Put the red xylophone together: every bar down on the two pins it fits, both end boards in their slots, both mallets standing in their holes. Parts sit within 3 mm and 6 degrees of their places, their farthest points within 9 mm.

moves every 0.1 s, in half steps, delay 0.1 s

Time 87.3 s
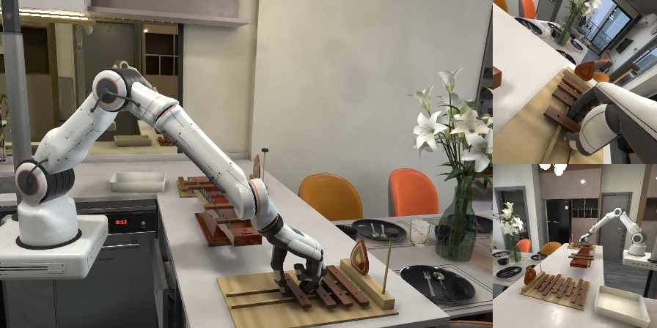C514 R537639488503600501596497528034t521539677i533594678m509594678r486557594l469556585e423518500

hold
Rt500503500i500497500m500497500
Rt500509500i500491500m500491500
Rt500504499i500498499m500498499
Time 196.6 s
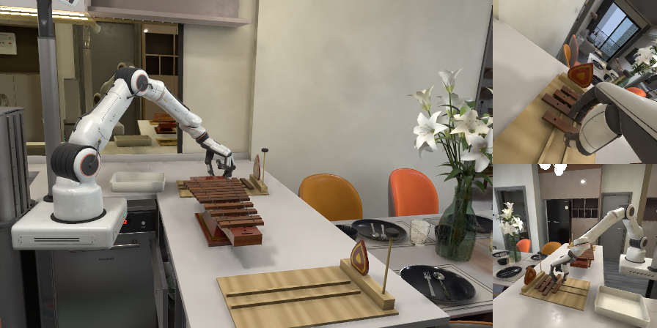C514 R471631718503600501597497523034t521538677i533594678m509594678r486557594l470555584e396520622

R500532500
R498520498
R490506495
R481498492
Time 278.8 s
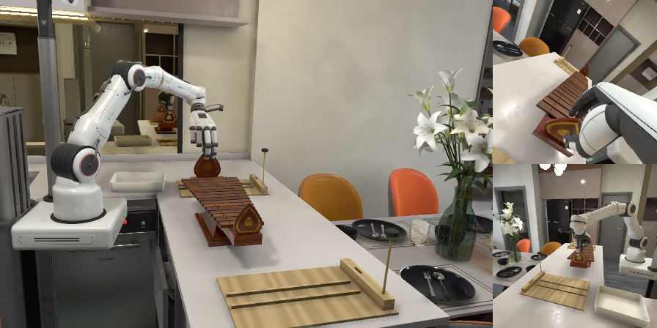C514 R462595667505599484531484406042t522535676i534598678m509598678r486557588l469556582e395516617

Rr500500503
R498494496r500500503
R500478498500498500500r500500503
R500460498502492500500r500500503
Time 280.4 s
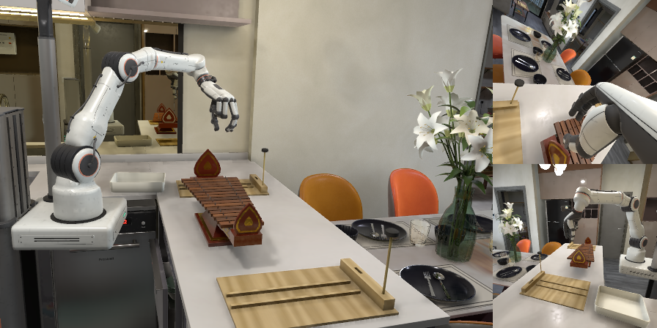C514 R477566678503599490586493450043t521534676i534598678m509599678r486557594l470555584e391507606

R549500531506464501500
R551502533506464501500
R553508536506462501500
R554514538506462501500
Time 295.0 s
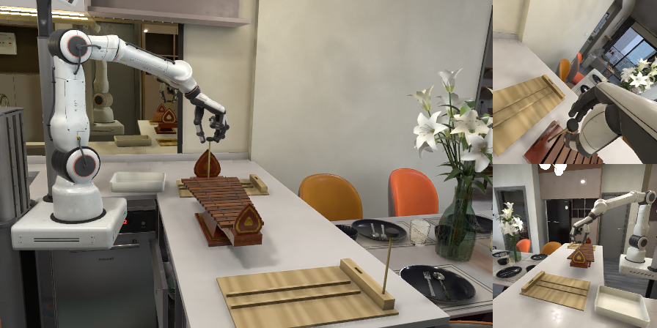C514 R464575662503600502586497550037t521537677i533596678m509595678r486559589l469557579e367493565

Rr500499502l501500502
Rr500499502l501500502
Rr500499502
Rl500499502
hold
Rl501499501
R498490498t500498500i500503500m500503500l501499501
R498472498
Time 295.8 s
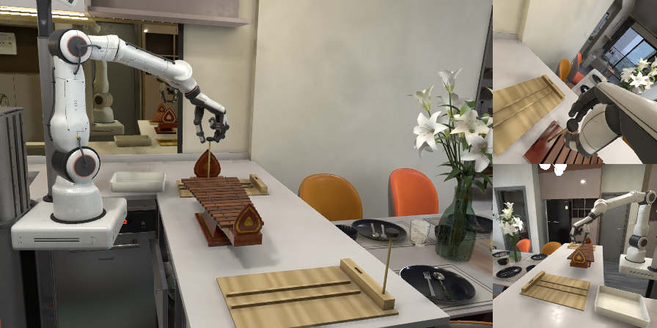C514 R464575662503600502586497550038t521536677i534596678m509596678r486557594l469556583e367493565

R507454493i500502500
R522446482500502500500
R547448469500504502500
R573458455498508502500
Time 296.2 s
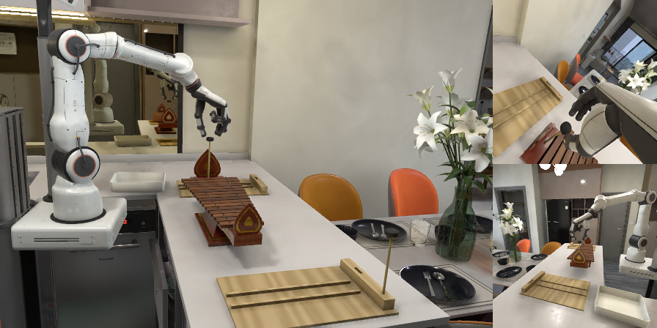C514 R465569661503600502586496550042t521535677i534598678m509598678r486557594l470555584e366493564

R590474445498510504500
R594486441498510504500
R580498450498508502500
R556508464498506500500
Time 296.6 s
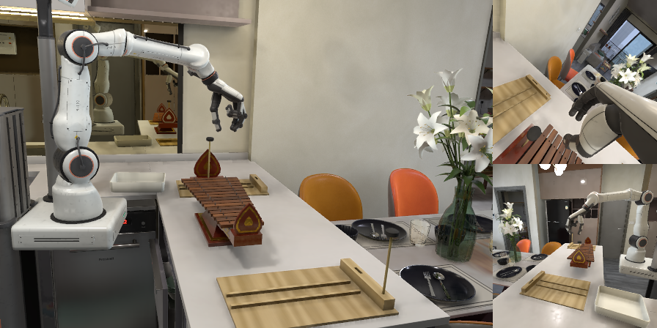C514 R483561650500600500590500544042t521535677i534598678m509599678r486557594l470555584e372493569

R530512479500504498500
R511506489
hold
hold
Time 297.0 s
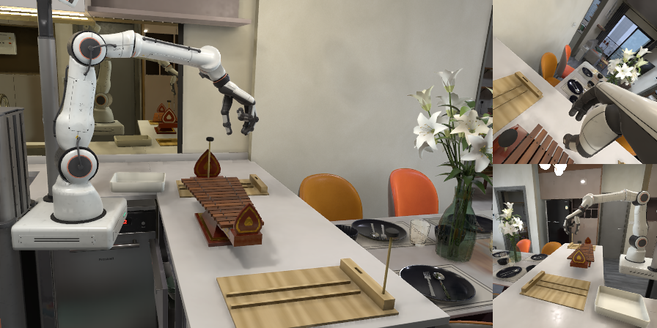C514 R492563645499600500591501542043t521535677i534598678m509599678r486557594l470555584e377494571

hold
hold
hold
B500495500
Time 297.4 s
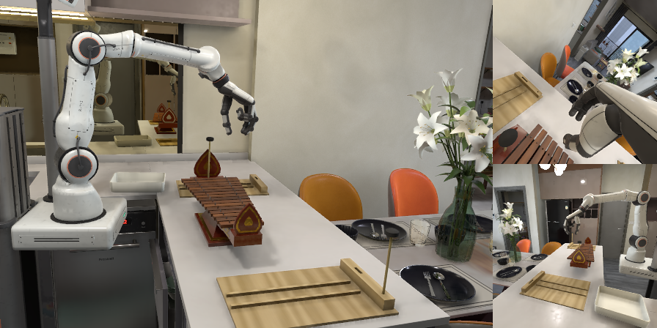C514 R492563645500600500591500542043t521535677i534598678m509599678r486557594l470555584e376494571

B501487500
B501478501
B501469501
B501461501
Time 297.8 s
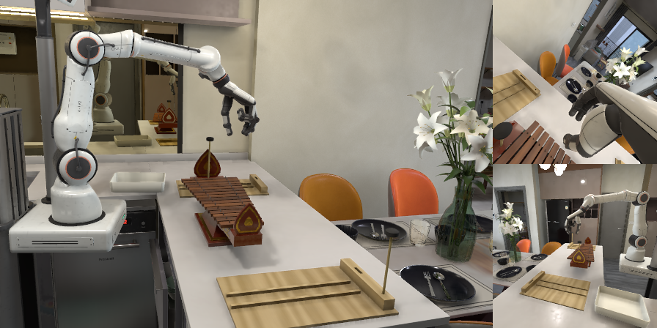C514 R493563639500600500591500542043t521535677i534598678m509599678r486557594l470555584e377494566

R498498498500500500500 B502453501
B502447501
B503442501
B503437502
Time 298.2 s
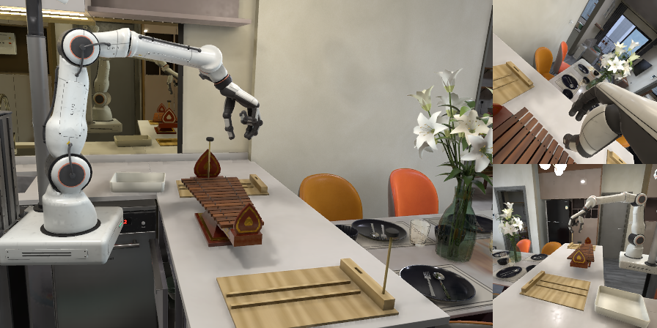C514 R496563618500600499591500542043t521535677i534598678m509599678r486557594l470555584e380494547

B503434502
B502431502
B502430501
B503430501
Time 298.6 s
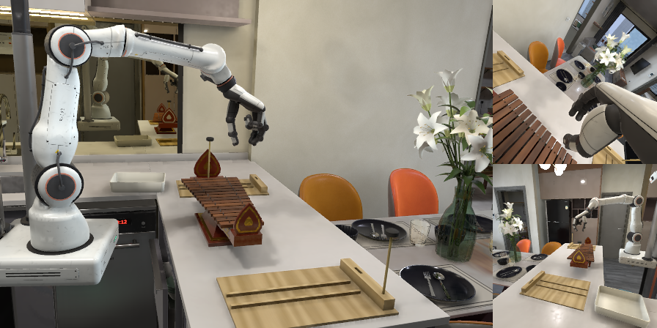C514 R500563594500600500591500542043t521535677i534598678m509599678r486557594l470555584e385494519

B503432502
B503434502
B502438501
B502443501
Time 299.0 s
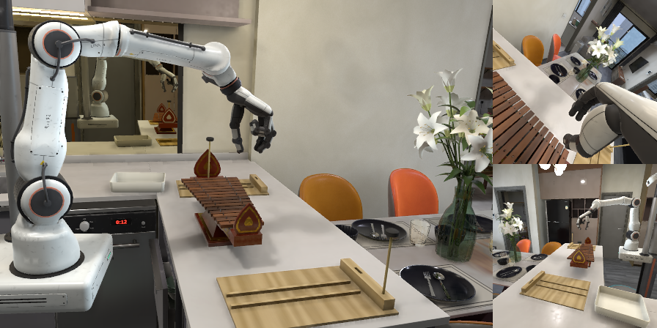C514 R504563566500600500590500543043t521535677i534598678m509599678r486557594l470555584e390494490

B502449501
B502456501
B502463501
B501471501
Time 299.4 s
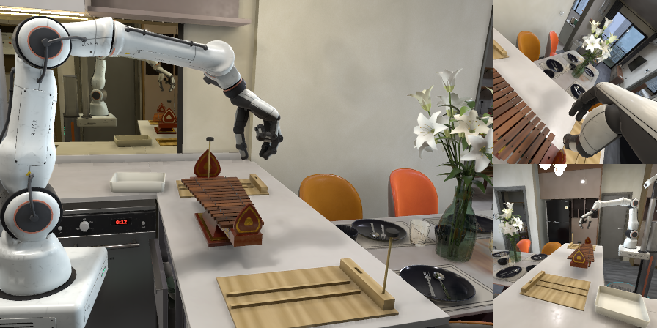C514 R508563542500600500590500543043t521535677i534598678m509599678r486557594l470555584e394494468

B501480501
B500490500
hold
hold
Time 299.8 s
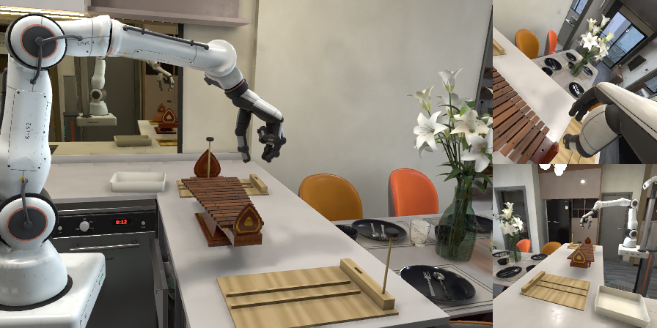C514 R510563534500600500590500543043t521535677i534598678m509599678r486557594l470555584e395494458

hold
hold
hold
R511484489
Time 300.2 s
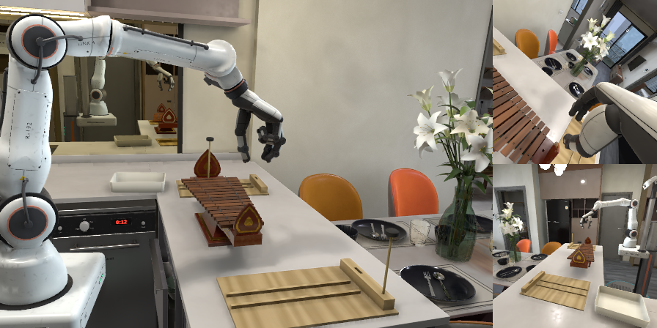C514 R509563535500600500590500543043t521535677i534598678m509599678r486557594l470555584e395494459

R526474479500502500500
R554482461500504500500
R578502450500506500500
R588516443502508498500
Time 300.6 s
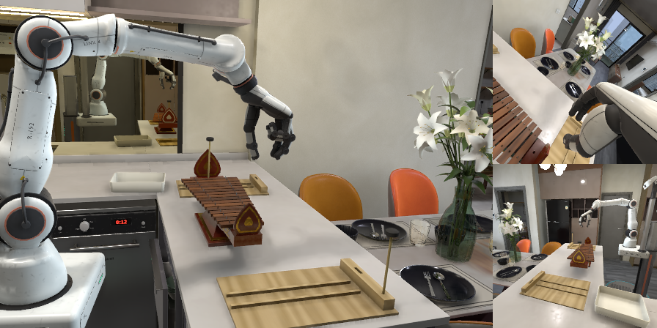C514 R518560530500600499591500542043t521535677i534598678m509599678r486557594l470555584e398494460

R589522441502508498500
R589524439500506498500
R589524439500506498500
R589524441500508496500
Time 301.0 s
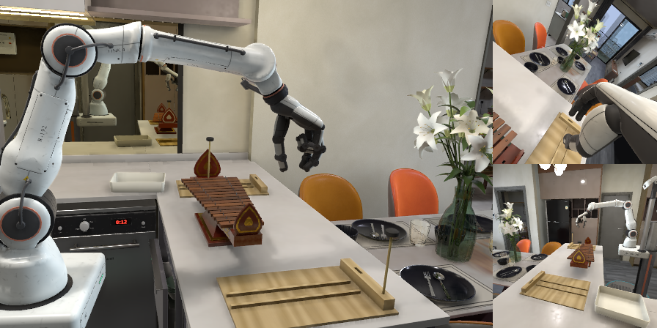C514 R537565517499600500593500537043t521535677i534598678m509599678r486557594l470555584e410497462

R589524441500508496500
R589524441500508496500
R587524441500508496500
R587524441500508496500
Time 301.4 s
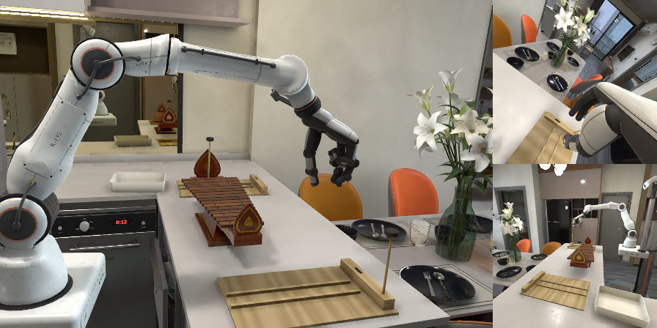C514 R557571505500600500595500532043t521535677i534598678m509599678r486557594l470555584e425503463

R589524441500508496500
R590526441500506496500
R590526441500506496500
R586528443500508496500
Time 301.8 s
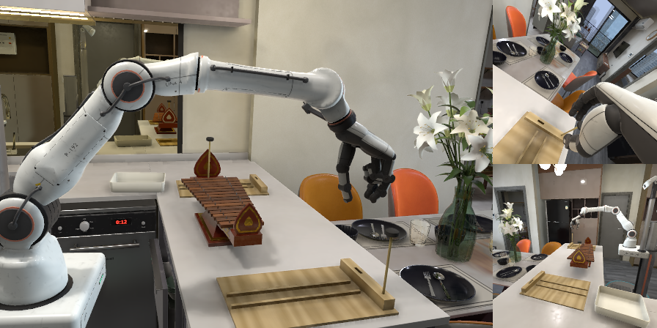C514 R576577492501600501596499527043t521535677i534598678m509599678r486557594l470555584e440512461

R578530448500508496500
R558532462
R537528476
R515514491500502498500
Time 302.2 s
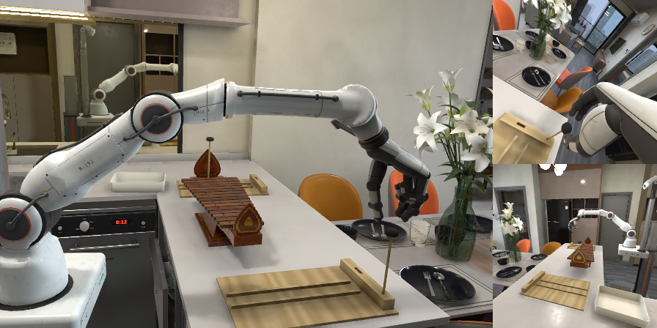C514 R591583483501600501597499524043t521535677i534598678m509599678r486557594l470555584e455527459

R502502498
hold
hold
hold
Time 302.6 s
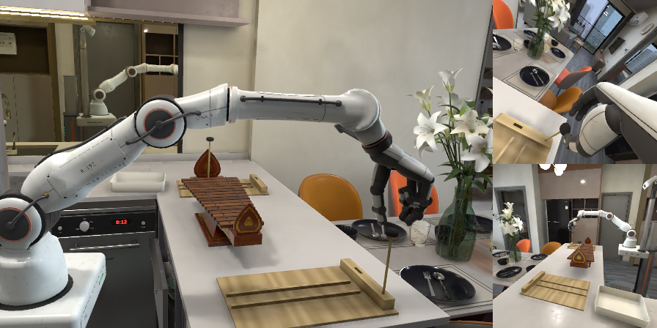C514 R593585482502600501597498523043t521535677i534598678m509599678r486557594l470555584e457529459

hold
R498498502
hold
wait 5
R496504500498500498500
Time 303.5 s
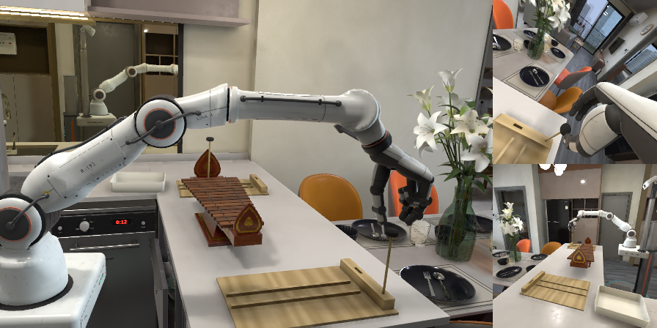C514 R593585482502600501597498523043t521535677i534598678m509599678r486557594l470555584e457529459

R494514499
R494526499
R496532498
R498530498
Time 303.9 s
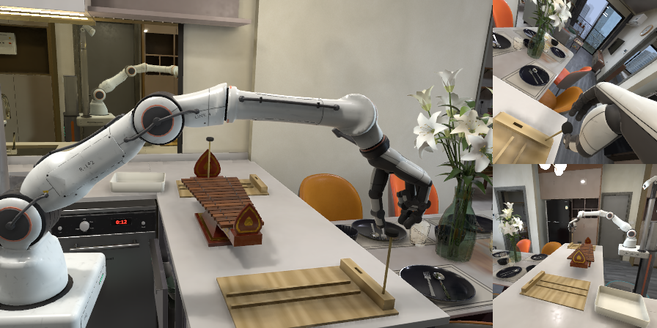C514 R592587482503600500597497523043t521535677i534598678m509599678r486557594l470555584e456528459

R498522500
R498510500
hold
hold
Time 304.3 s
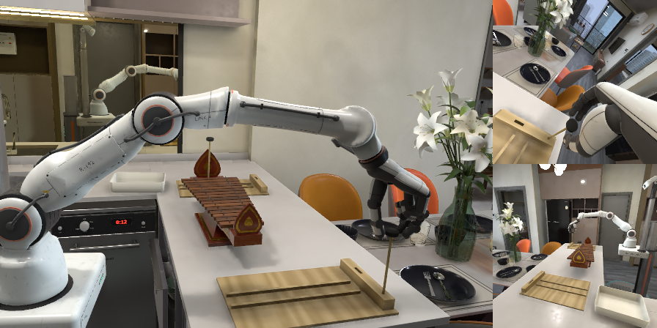C514 R592594482503600500597497523043t521535677i534598678m509599678r486557594l470555584e456528459

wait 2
Rt501507500i500494500m500494500
Ri500488500m500489500
Ri500493500m500490500
Rt500505500i500494500
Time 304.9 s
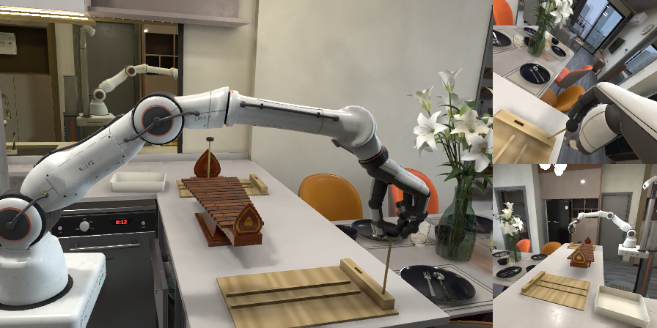C514 R592594482503600500597497523029t522541677i534590678m509591678r486557594l470555584e456528459

Rt499500500i500499500m500499500
Rt500503499i500497499m500499499r500500498l501500499
R496490498m500498499r500500496l501501497
R496472498t501505499i500497499m500497499r500500496l501500496
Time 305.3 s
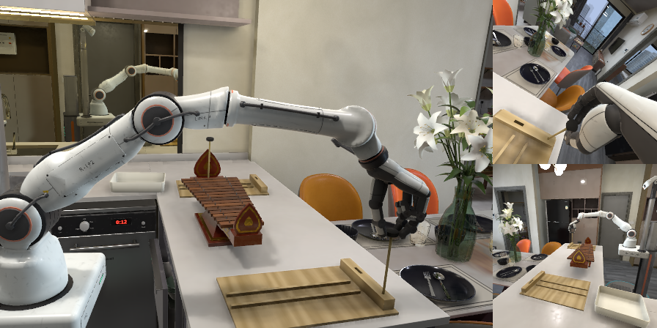C514 R592593482503600500597497523025t521541677i534588678m509588678r486557593l470556584e456528459

R496452500r500500496l500500497
R496444500r500501496l500501497
R490432501
R478414504
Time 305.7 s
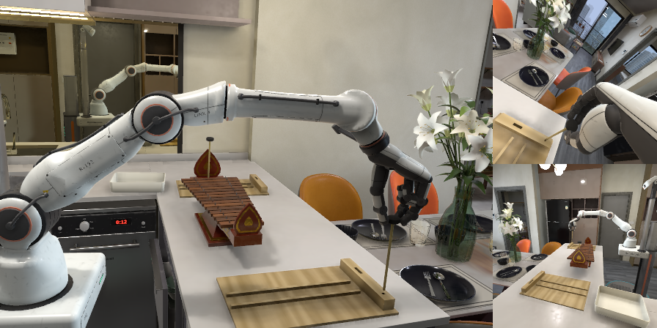C514 R592584482503600500597497523024t521542677i534588678m509588678r486558588l470557579e456528459

R459400508
R441402510
R428412513
R418420518
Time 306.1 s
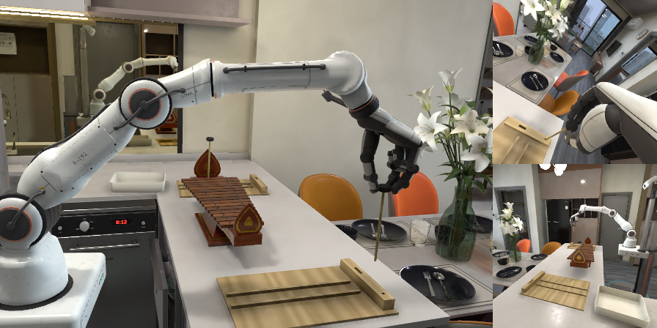C514 R585566483503600500597497523024t522542677i534588678m509588678r486558587l470557578e450520459

R410430519t501505499i499497500r500501499
R406438518r500501498l500500499
R401442520
R403444520
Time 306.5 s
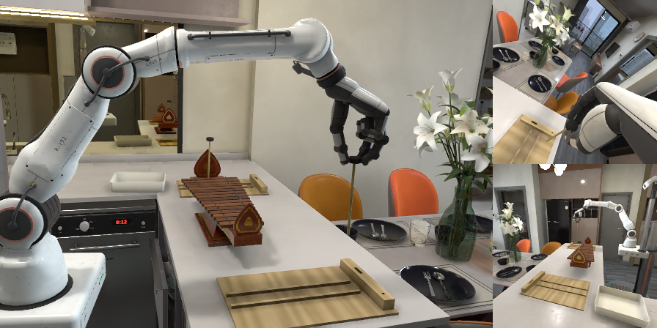C514 R564549488504600500597496522024t522542677i534587679m509588678r486559586l469557578e432506459

R403444520
R403442522498498504500
R403442524
R405440526
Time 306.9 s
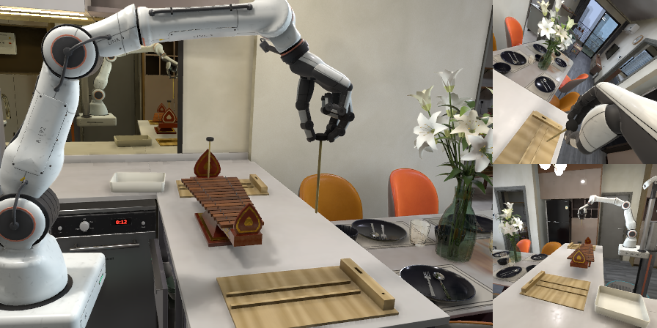C514 R544537493504600500597496523024t522542677i534587679m509587678r486559585l469557577e414498458

R409438529
R410434533
R418430540
R427426547
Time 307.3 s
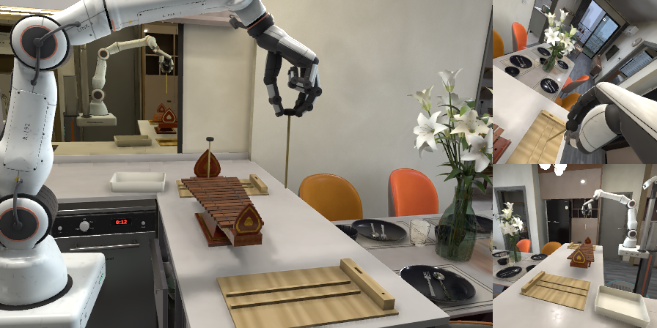C514 R527525499504600499597496523024t522542677i534587679m509587678r486559585l469557577e400494457

R438426558
R447432569500498504500
R452462576
R456510578
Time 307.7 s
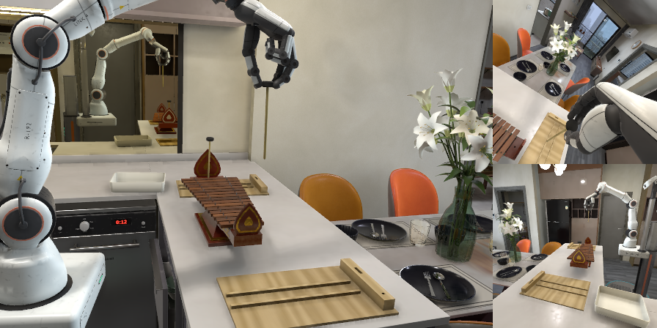C514 R512508514504600499597497523024t522542677i534587679m509587678r486559585l469557577e398494458

R461556566500498502500
R473588546
R481604528
R488610517
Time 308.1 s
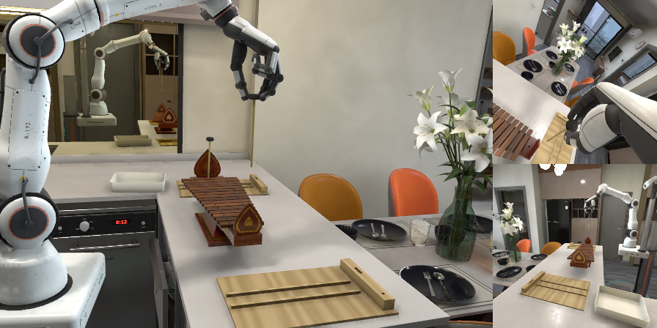C514 R505522526503600498597498524024t522542677i534587679m509587678r486559585l469557577e394494458

R493610511
R493612507
R496610504
R498608502
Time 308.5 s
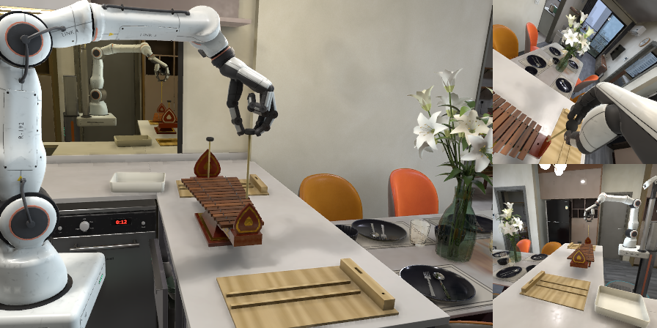C514 R504546529502600498597498524024t522542677i534587679m509587678r486559585l469557577e389493455

R498594500
R498570498
R498540496
R498516496
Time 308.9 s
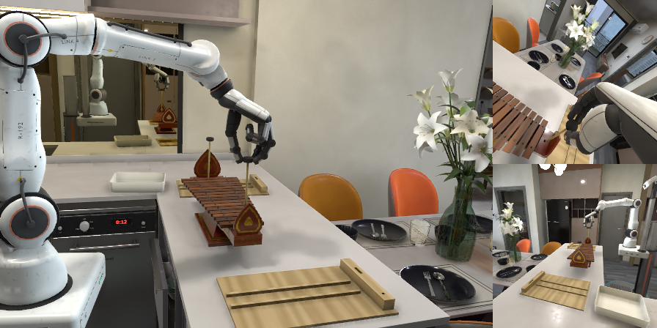C514 R503564530502600498597498525024t522542677i534587679m509587678r486559585l469557577e389493455

hold
hold
R500498498
hold
hold
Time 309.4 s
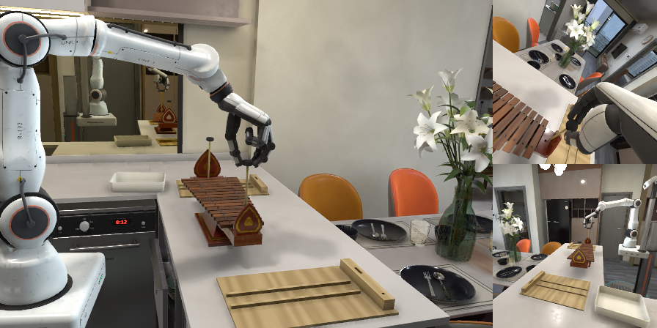C514 R503565530502600499597498524024t522542677i534587679m509587678r486559585l469557577e389493454

R500498496
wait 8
R498498496
hold
hold
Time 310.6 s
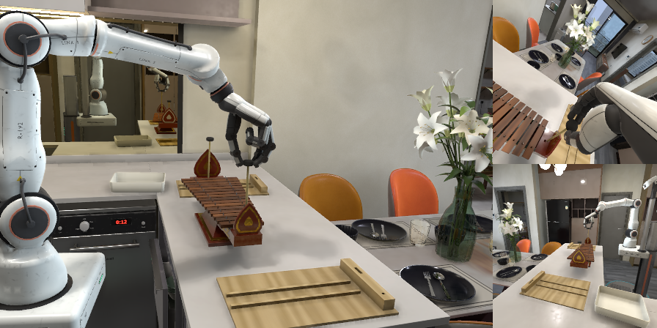C514 R503565529502600499597498524024t522542677i534587679m509587678r486559585l469557577e389493455

R498500498
hold
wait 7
R500504504
R499510508
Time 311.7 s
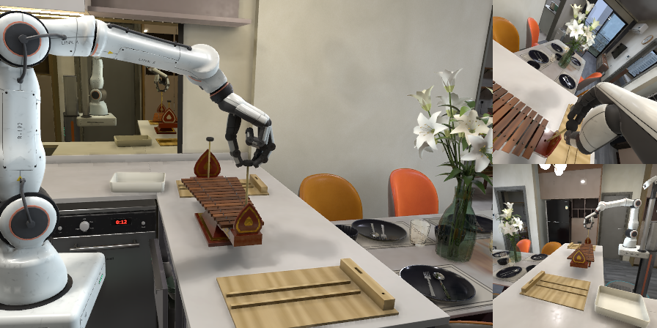C514 R503566529502600499597498524024t522542677i534587679m509587678r486559585l469557577e389493454

R499514506
R498514502
R498508498
hold
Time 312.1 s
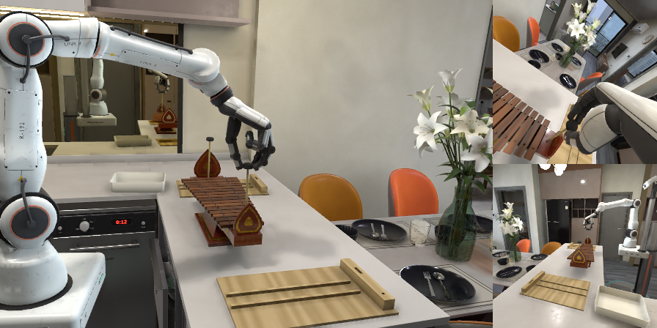C514 R503568531502600499597498524024t522542677i534587679m509587678r486559585l469557577e390493455

hold
hold
hold
R503510490502500498500
R506522483504500496500
